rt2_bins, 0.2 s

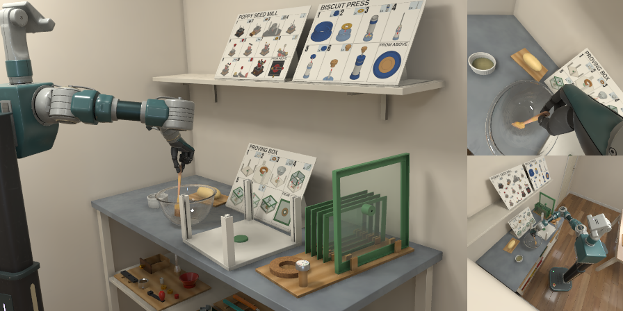R 512 -295 227, -16 3 -99, 95 -28 -16, 0, tips 15 39 124, 16 54 125, 7 45 63, -10 43 56, -22 41 51. Base. Camera -1130 -1194 710, 90 37 -23, 36 -93 -5

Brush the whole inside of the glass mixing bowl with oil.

0 125 127 124 122 108 126 254 128 128 128 128 128 128 128 128 128 128 128 128 128 128 128 128 128 128
